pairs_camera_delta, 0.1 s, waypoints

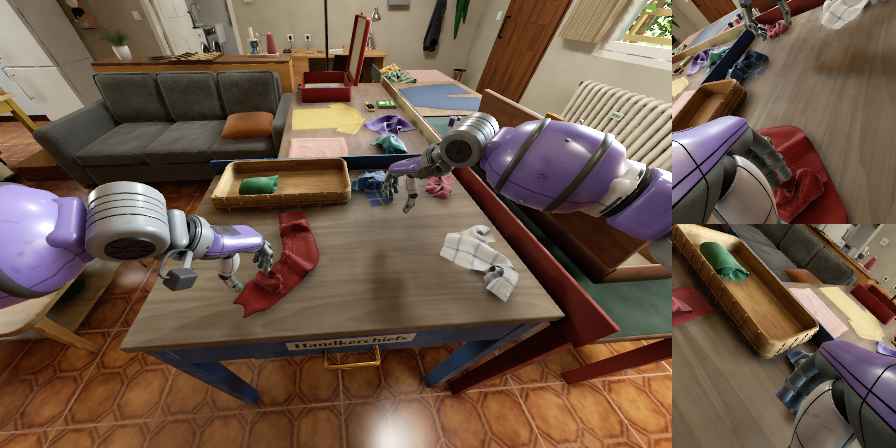R 155 -60 569, 0 71 71, -50 -62 61, 52, tips 15 13 124, 21 80 125, 4 81 125, -13 81 121. L -165 100 437, -6 75 66, -62 49 -61, 44, tips 15 -17 124, 21 -76 125, 4 -76 125, -12 -77 121. Base. Head -5 45. Camera 1268, 0 -71 -71

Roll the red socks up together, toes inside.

R: position x=+0 y=+0 z=+0 grip=+1 thumb thumb_x=+0 thumb_y=-1 thumb_z=+0 index index_x=+0 index_y=+0 index_z=+0 ring ring_x=+0 ring_y=+0 ring_z=+1 | L: position x=+0 y=+11 z=+4 rotation rx=+0.1 ry=-0.1 rz=+0.0 grip=+1 thumb thumb_x=+0 thumb_y=+0 thumb_z=+0 index index_x=-1 index_y=-1 index_z=+0 middle middle_x=+0 middle_y=+0 middle_z=+0 | base forward=+0 left=+0 turn_left=+0.0 | head pan=+0.0 tilt=+0.2
